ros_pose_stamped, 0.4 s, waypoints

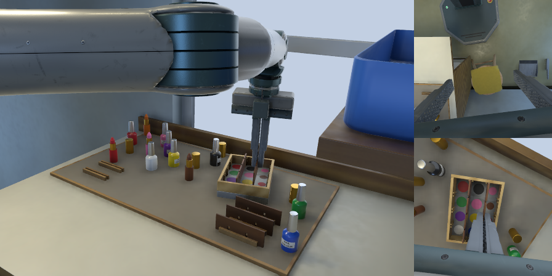R 629 -629 75, 5 1 -100, 14 -99 0, 2. L 355 72 325, 0 0 -100, 0 100 0, 128. Base. Camera -109 -792 419, 87 34 -36, 38 -92 3
right_pose: {position: {x: 0.6287, y: -0.6285, z: 0.0751}, orientation: {x: -0.997, y: -0.071, z: -0.026, w: 0.002}}
right_gripper: {position: 0.0024}
left_pose: {position: {x: 0.3549, y: 0.0721, z: 0.3248}, orientation: {x: 0.001, y: -1.000, z: -0.001, w: 0.002}}
left_gripper: {position: 0.1280}
base: {forward: 0.0000, left: 0.0000, turn_left: 0.000}

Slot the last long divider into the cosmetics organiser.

right_pose: {position: {x: 0.6297, y: -0.6284, z: 0.0663}, orientation: {x: -0.998, y: -0.070, z: -0.004, w: 0.001}}
right_gripper: {position: 0.0004}
left_pose: {position: {x: 0.3546, y: 0.0723, z: 0.3250}, orientation: {x: 0.001, y: -1.000, z: -0.001, w: 0.001}}
base: {forward: 0.0000, left: -0.0004, turn_left: 0.000}
